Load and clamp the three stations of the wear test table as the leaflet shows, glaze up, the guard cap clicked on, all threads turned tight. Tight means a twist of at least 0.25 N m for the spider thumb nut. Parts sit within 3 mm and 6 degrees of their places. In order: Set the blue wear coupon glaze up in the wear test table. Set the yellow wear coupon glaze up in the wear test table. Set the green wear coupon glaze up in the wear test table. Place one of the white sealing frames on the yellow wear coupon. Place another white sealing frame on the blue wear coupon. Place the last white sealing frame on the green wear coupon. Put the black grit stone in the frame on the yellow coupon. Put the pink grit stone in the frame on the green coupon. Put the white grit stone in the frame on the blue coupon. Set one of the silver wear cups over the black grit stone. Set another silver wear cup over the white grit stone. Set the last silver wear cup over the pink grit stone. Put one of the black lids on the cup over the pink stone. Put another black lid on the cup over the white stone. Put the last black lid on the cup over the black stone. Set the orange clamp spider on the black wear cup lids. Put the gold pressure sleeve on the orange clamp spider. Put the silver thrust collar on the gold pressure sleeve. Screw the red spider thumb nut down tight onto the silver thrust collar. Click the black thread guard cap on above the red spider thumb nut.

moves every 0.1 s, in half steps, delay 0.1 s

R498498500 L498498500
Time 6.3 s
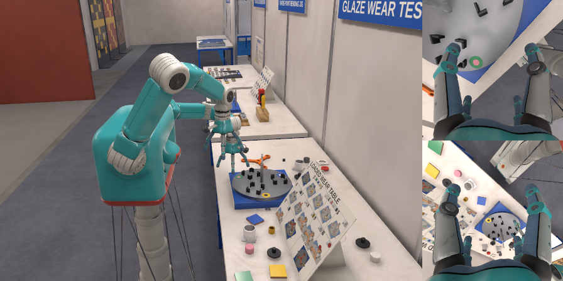C523 R506638556500600500504500600126t500427623i572500623m500572623r428500623e467553504 L518692625500600499496499400126t500573623i573500623m500427623r427500623e490643693

R498504500 L498504500
R498518500e502520500 L498518500e500518500
R500532500e502538498 L498532500e502534500
R500536500e502544496 L498536500e502540500
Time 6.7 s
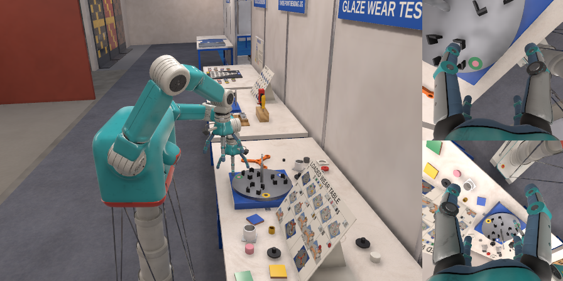C523 R505642556500600500504500600126t500427623i572500623m500572623r428500623e467554504 L518695625500600499496499400126t500573623i573500623m500427623r427500623e490645693

R498526500e502534496 L500526500e502530500
R496512500e502518496 L500512500
hold
R498498500 L498498500
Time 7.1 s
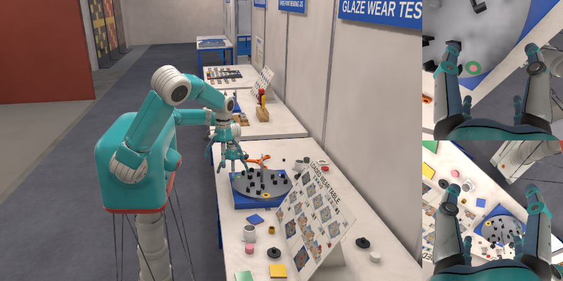C523 R506647556500600500504500600126t500427623i572500623m500572623r428500623e467561503 L518700625500600499496499400126t500573623i573500623m500427623r427500623e491651693

hold
hold
E501500
E514502
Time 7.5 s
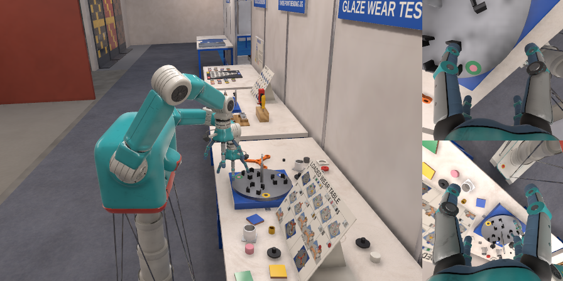C523 R506647556500600500504500600126t500427623i572500623m500572623r428500623e467561503 L518701625500600499496499400126t500573623i573500623m500427623r427500623e491651693

E542505
E574509
E598512
E603512
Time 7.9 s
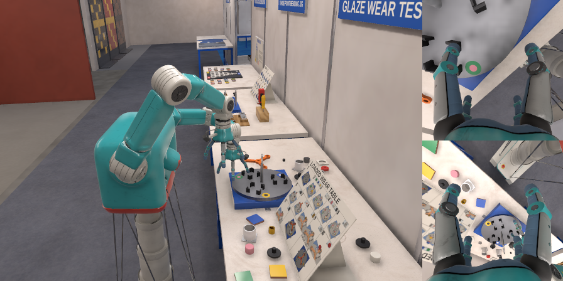C523 R506647556500600500504500600126t500427623i572500623m500572623r428500623e467561503 L518701625500600499496499400126t500573623i573500623m500427623r427500623e491651693

E588510
E556507
hold
hold
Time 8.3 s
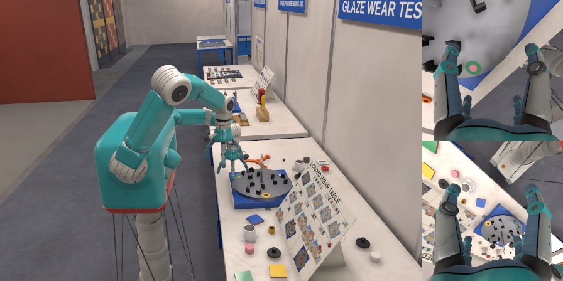C523 R506647556500600500504500600126t500427623i572500623m500572623r428500623e467561503 L518701625500600499496499400126t500573623i573500623m500427623r427500623e491651693

hold
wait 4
Li504500498r496500498
Li511500494r489500494
Li516500491r484500491
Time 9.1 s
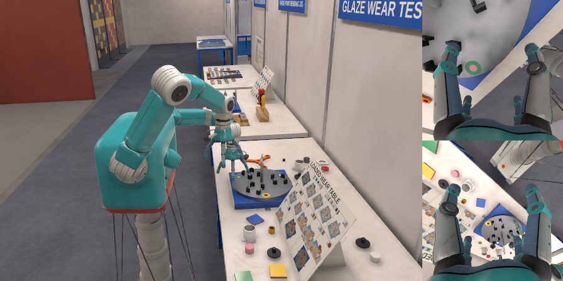C523 R506647556500600500504500600126t500427623i572500623m500572623r428500623e467561503 L518701625500600499496499400126t500573623i574500622m500427623r426500622e491651693

Li519500488r481500488
hold
Li508500494r492500494
hold
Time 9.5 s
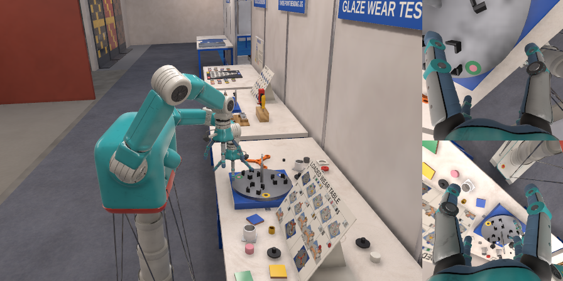C523 R506647556500600500504500600126t500427623i572500623m500572623r428500623e467561503 L518701625500600499496499400126t500573623i594500611m500427623r406500611e491651693

hold
R496494469500496500500 L507494474500496500500t500496500m500504500
R494492434500492500500 L515492447500490500500t500488500m500512500
R493490401500486500500e480504408 L522492419501484498500t500488500m500512500
R492490383500480500500e479520381 L526494403501478498500t500490500m500511500
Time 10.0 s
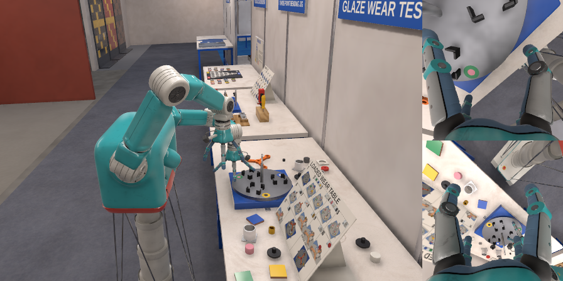C523 R505646549500600500501500600126t500427623i572500623m500572623r428500623e466561497 L519700620500600499499499400121t500567624i596500609m500433624r404500609e494652688

R491490375500476500500e480538363 L529498393500474500500t500493500m500511500
R489490370500474500500e471550363 L532504388500470500500t500495500m500511500
R490490368500472500500e462564369 L533508386500468500500t500495500m500511500
R489492370497474501500 L531514390501468498500t500494500m500511499
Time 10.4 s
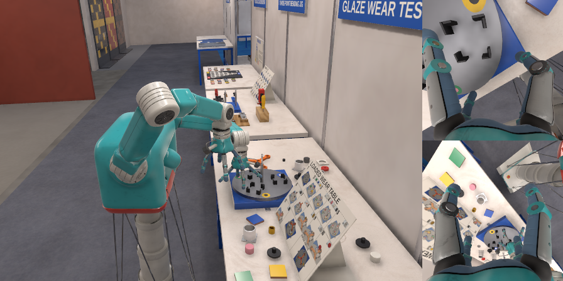C523 R504644522500600501484499599126t500427623i572500623m500572623r428500623e460568468 L526700597499600500519500402095t500556624i596500609m500447624r404500609e504654666

R490494382497478501500e449564408 L530522391499468497500t500493499m500510497
R491494396497482501500e454562424 L528526395499470497500t500492499m500505499
R494494418498486499500e463548446 L526532408500476500500t500492499m500503498
R497496442500492500500e471528469 L522534424498482499500t500494499m500501500
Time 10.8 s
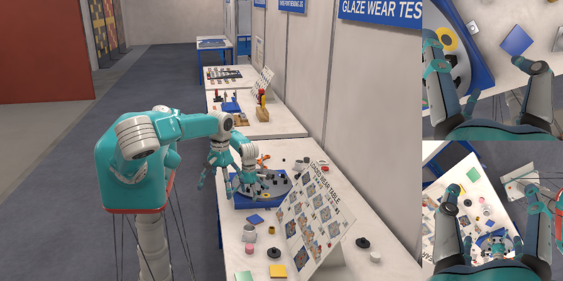C523 R502644496500600500467500595126t500427623i572500623m500572623r428500623e450583447 L533705573499600500542500409076t500548623i596500609m500459622r404500609e507656641

R497496471 L515532445499488497500t500493500i499500501m500515496r501500501
L510524464499492497500t500497498i500500499m500500499r500500499
L505512482t500491499i499500500m500510498r501500500
Lt500501499i501500499m500493501r499500499
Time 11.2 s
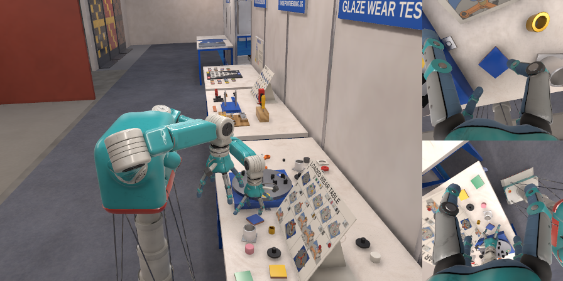C523 R502643488500600501464499593126t500427623i572500623m500572623r428500623e446587442 L537712560500600500551500414060t500540622i595500609m500466620r405500609e505657625

Li502500498r498500498
L499498502500500500500i502500498m500493501r498500498
Li503500497r497500497
hold
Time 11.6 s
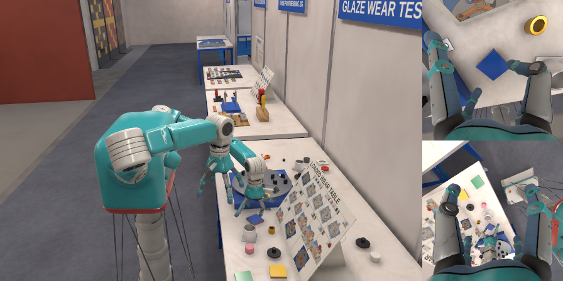C523 R502643488500600500464500593126t500427623i572500623m500572623r428500623e446587443 L537713560500600500551500414066t500540621i593500611m500461621r407500611e505657625

Li503500497r497500497
hold
R497496501 L497496501
R496494500 L496494500
Lr494500495
hold
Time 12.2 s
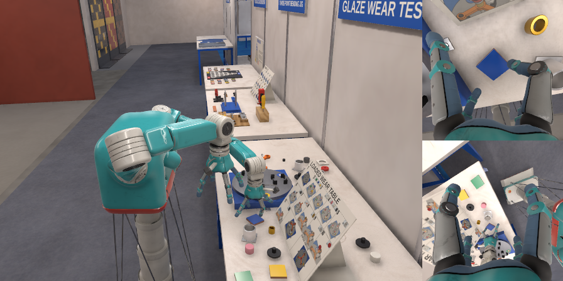C523 R502643489500600500464500593126t500427623i572500623m500572623r428500623e446587443 L537713560500600500551500414067t500541621i592500612m500460621r408500612e505657625

Lr497500497
Lr498500498
L501510498
L504530497500502500500r498500498
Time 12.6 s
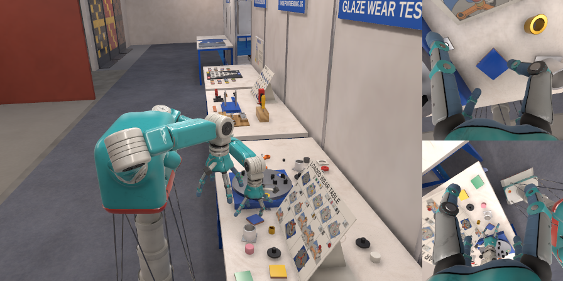C523 R502643488500600500464500593126t500427623i572500623m500572623r428500623e446587442 L537713560500600500551500414067t500541621i592500612m500460621r406500610e505657625

L504542497r497500497
L503538499
L500528500
L497520501r498500498
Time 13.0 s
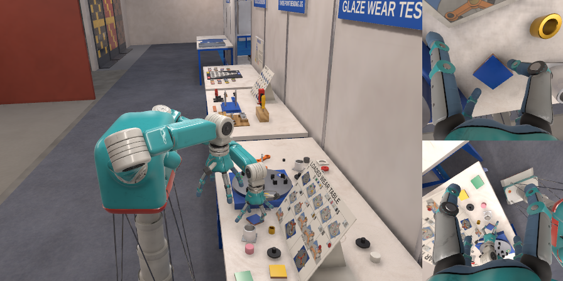C523 R502643488500600500464500593126t500427623i572500623m500572623r428500623e446587442 L538721559500600500551500414067t500541621i592500612m500460621r406500610e503660623

L497514501
L498508499
L498506499t500495495i504500496m500505495
L497508501t500495495
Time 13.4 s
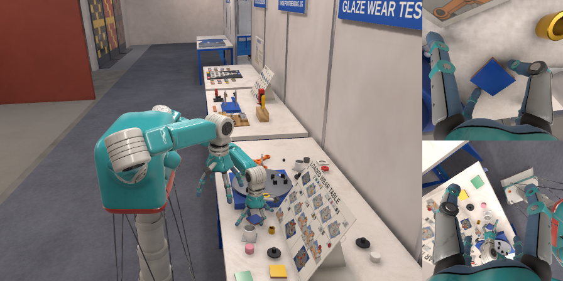C523 R502643489500600500464500593126t500427623i572500623m500572623r428500623e446587442 L538724559500600500550500414067t500540621i592500612m500460621r406500611e502661622

R500498500 L499510502t500495495m500505495
L499508502t500496497m500504496
L498506504m500503497
Lt500498499
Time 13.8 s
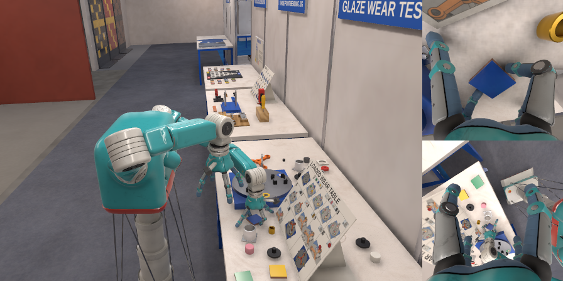C523 R502643488500600500464500593126t500427623i572500623m500572623r428500623e446587443 L538726559500600499551499414056t500535615i592500612m500466615r406500611e502662622

Lt500497501m500502500
Lt500497503i503500498m500506499r499500499
Lt500494502i499500500m500510497r502500502
Lt500493500i496500503m500511496r505500504
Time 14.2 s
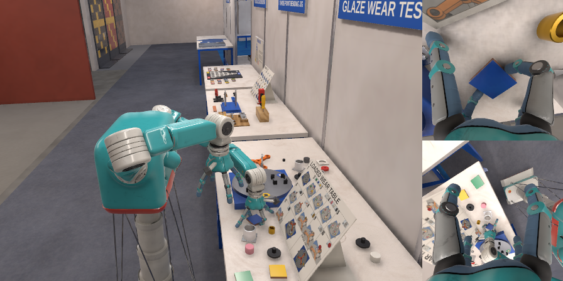C523 R502643488500600500464500593126t500427623i572500623m500572623r428500623e446587443 L538726559501600499550499414053t500534615i593500612m500467614r406500611e502662622

Lt500492498i495500504m500511494r506500504
Lt500491496i495500504r505500504
Li494500504r505500504
Lm500509496r506500504
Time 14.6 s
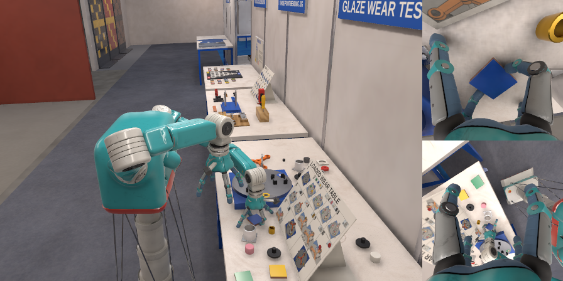C523 R502643488500600500464500593126t500427623i572500623m500572623r428500623e446587443 L538726559501600499550499414051t500534615i589500615m500470612r412500615e502662622

L498500504i496500503r503500502
L500476504502496501500i495500503
L505446507502490501500
L523420521500480500500i499500501r502500501
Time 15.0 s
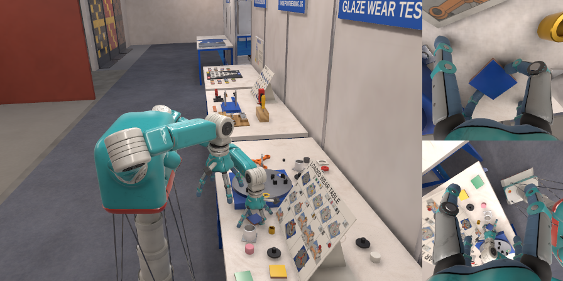C523 R502643488500600500464500593126t500427623i572500623m500572623r428500623e446587443 L538724559500600500551500414051t500533615i584500618m500469612r414500617e502661622

L541412538500468500500i498500501r502500501
L558420558500458500500
L567434574500454500500i499500500m500510497r503500502
L572450587500450500500i499500500r503500502
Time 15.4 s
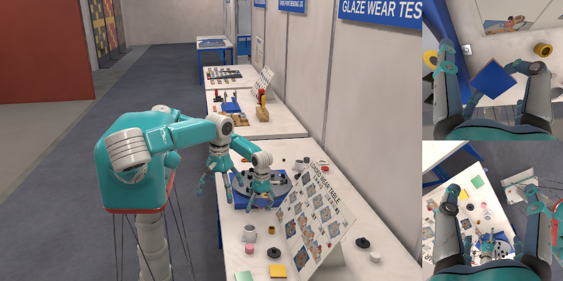C523 R502643488500600500464500593126t500427623i572500623m500572623r428500623e446587443 L546707567500600500569500428051t500533615i581500620m500469612r417500618e507653628

L570462594502448501500i498500501
L565474600502446501500i497500501r501500500
L559482603501446498500
L551492608501450498500i497500501e503500547
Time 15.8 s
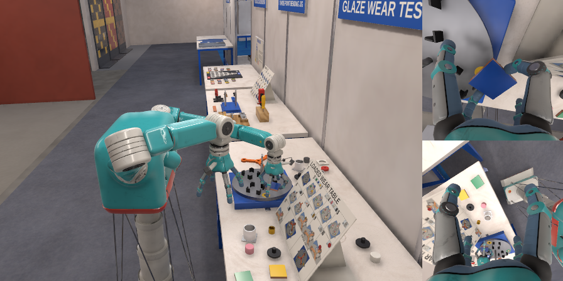C523 R502643488500600500464500593126t500427623i572500623m500572623r428500623e446587443 L562699587499600500592501460051t500533615i579500621m500469612r420500620e509647637

L543502611501454498500i498500501r502500501
L530514602500460500500
L516518590500468500500t500492496m500510497r504500502
L503520567501478498500
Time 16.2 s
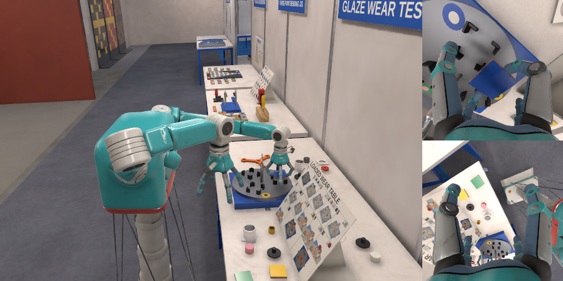C523 R502643489500600500464500593126t500427623i572500623m500572623r428500623e446587443 L572700610500600500600500494051t500533615i576500622m500469612r421500621e509647648

L498516546501488498500
L495508522500494500500
L497500505
hold
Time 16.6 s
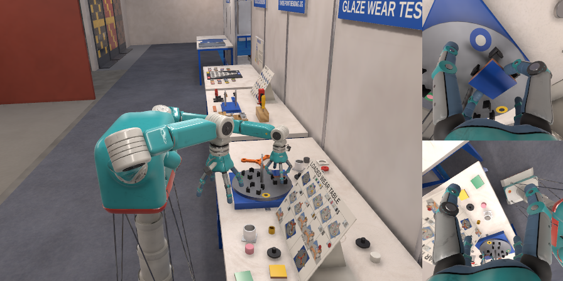C523 R502643489500600500464500593126t500427623i572500623m500572623r428500623e446587443 L572704621500600500600500506051t500533614i576500622m500468613r424500622e508650656

hold
L502500496500502500500
L505504496
L505506496500502500500
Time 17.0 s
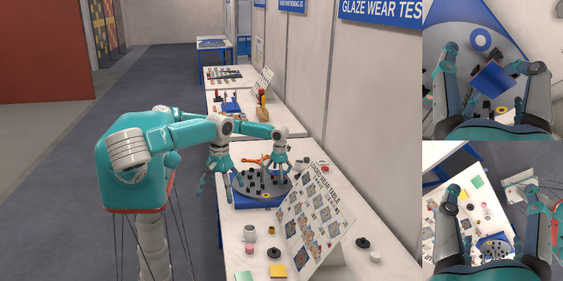C523 R502643489500600500464500593126t500427623i572500623m500572623r428500623e446587443 L573705621500600500600500505051t500532614i576500622m500468613r424500622e508650655

L504506497
L501506498
L498506499
L497508501
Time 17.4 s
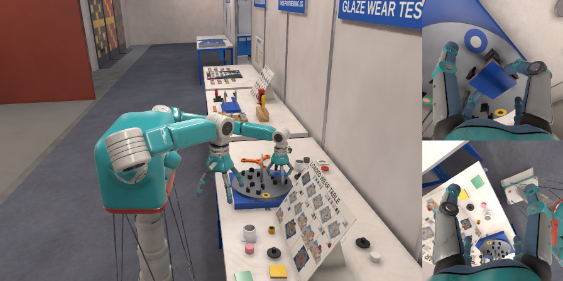C523 R502643489500600500464500593126t500427623i572500623m500572623r428500623e446587443 L574707620500600500600500505051t500532614i576500622m500468613r424500622e508650652

L497508501
L497510501
L497512501
L498514499
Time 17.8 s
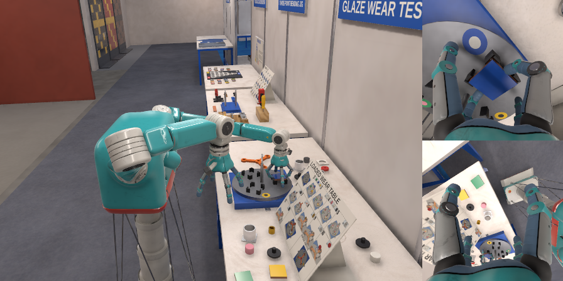C523 R502643489500600500464500593126t500427623i572500623m500572623r428500623e446587443 L574709620500600500600500505051t500532614i576500622m500468613r424500622e508651652

L498514499
L498510499
L498510499
hold
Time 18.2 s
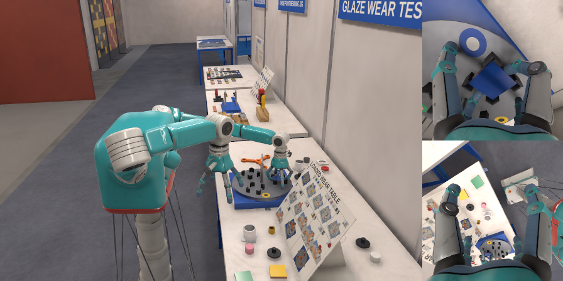C523 R502643488500600500464500593126t500427623i572500623m500572623r428500623e446587443 L574712620500600500600500505051t500532614i576500622m500468613r423500621e508652651

L498510499
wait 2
Lt500496499i499500500m500505499
Lt500499500i499500500m500501500r500500501
Lt500501501i500500501m500499502r500500501
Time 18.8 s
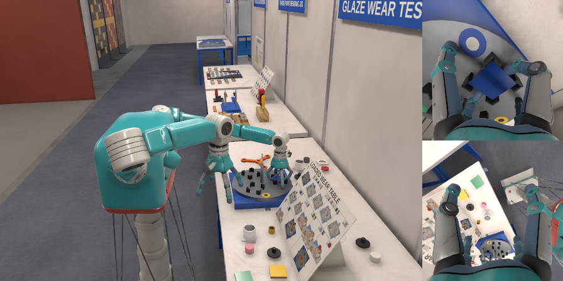C523 R501643489500600500464500593126t500427623i572500623m500572623r428500623e446587443 L574712620500600499600500505051t500533614i577500621m500468613r423500621e508652651

Lt500503503m500498503r500500499
Lt500504504i499500500m500497504r501500500
Lt500505505i504500497m500496505r498500499
Lt500503503i508500495m500496503r491500495
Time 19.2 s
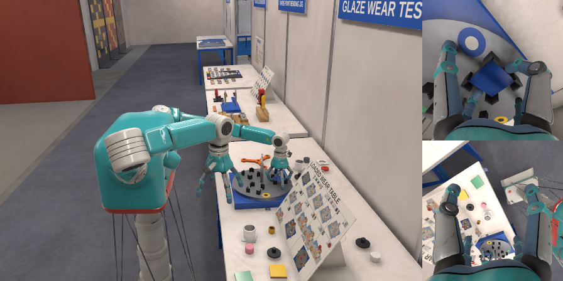C523 R501643488500600500464500593126t500427623i572500623m500572623r428500623e446587443 L574712620500600499600500505057t500536617i578500621m500465616r422500621e508652651

Li516500490r485500490
Lt500504501i514500490r486500489
Lm500496502
Lt500506500r497500497
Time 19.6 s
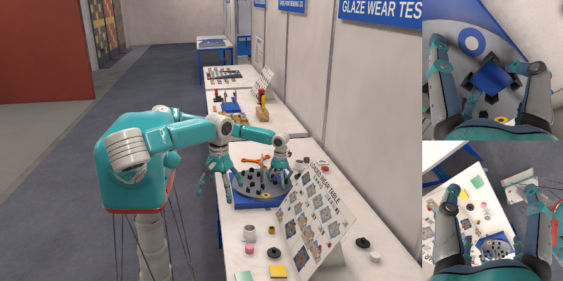C523 R501643488500600500464500593126t500427623i572500623m500572623r428500623e446587443 L574712620501600500600499505058t500535618i592500612m500463618r408500613e508652651

Li503500497m500495502
R502482501500496500500t500508500i492500500m500492500r508500500 L498494504i503500497r498500498
R502456501500490500500t500512500i488500500m500488500r512500500 L498464504m500494503r498500498
R516440499500484500500t500511500i489500500m500489500r511500500 L489428512t500500501m500495502
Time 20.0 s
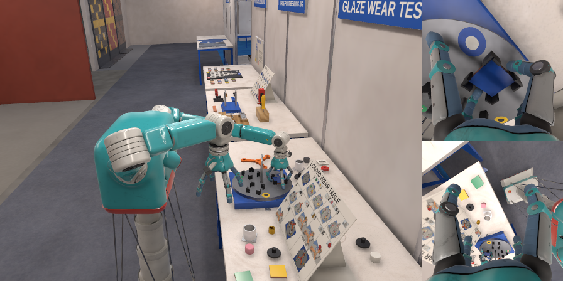C523 R502642488500600500463500593126t500429623i570500624m500570624r430500624e446586443 L574711620500600500600500505064t500540618i592500612m500462619r409500613e508652651

R539440495500478500500t500509499i490500499m500490499r510500499 L472402528t500499501m500501500r497500497
R563476492500472500500t500506500i490500500m500490500r510500500 L456394545m500502499
R577534491498468499500t500505500i489500500m500489500r511500500 L447394553e478472588
R576578488498464499500t500505500i488500500m500488500r512500500 L439398556m500501499e475462586
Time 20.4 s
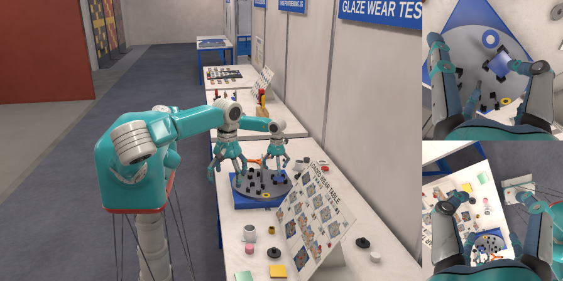C523 R510632488500600500449499586099t500443623i556500623m500556623r444500623e450583447 L568693626501600500600500505067t500540619i592500613m500459620r410500614e507646664

R569596489500460500500t500506500i490500500m500490500r510500500 L430402556502500501500e465436592
R561602491501458498500t500508500i496500500m500496500r504500500e533516506 L421406556e457416590
R558604492501458498500t500508500i497500500m500496500r503500500e556534514 L415410555e449418584
R554606492500458500500t500498500m500498500e561546512 L411414553e439428577
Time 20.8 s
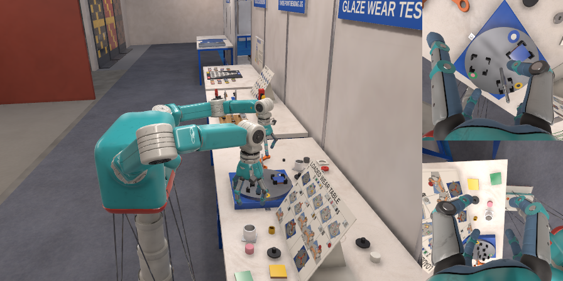C523 R526651485500600500426500567081t500450623i544500623m500544623r456500623e463587451 L554673638501600501600499505065t500539619i592500613m500461620r410500614e499633684

R551610493501458498500t500506499i482500497m500483497r518500497 L409420549e433440571
R548610494499458497500t500503500i499500500m500499500r501500500 L402424545e428440564
R544610494499460497500t500505500 L393430541e422446558
R539610494501462498500i507500501r493500501 L395438533e424458550
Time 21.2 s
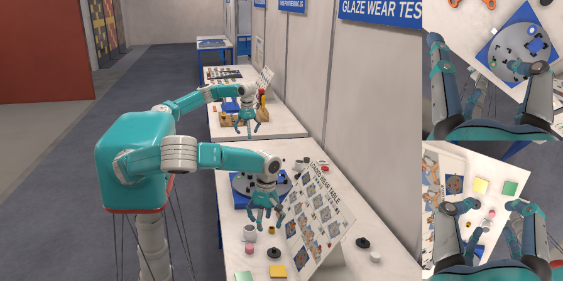C523 R538675484499600500409499541066t500456623i535500622m500535622r465500622e477597454 L534656649501600501600499505065t500539619i592500613m500461619r410500614e485619700

R534614495501464498500 L400448522
R530606495501468498500 L418460509
R522596496501474498500 L436470500
R515576497499482497500 L461480497
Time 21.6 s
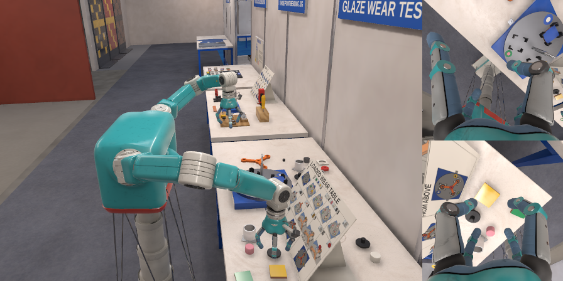C523 R546700483499600500401499515071t500457623i542500623m500542623r458500623e487612458 L513645654501600500600499505065t500539619i592500613m500461619r410500614e470611709

R509556500499488497500 L481490497
R504534500500494500500
R501512498500498500500
hold
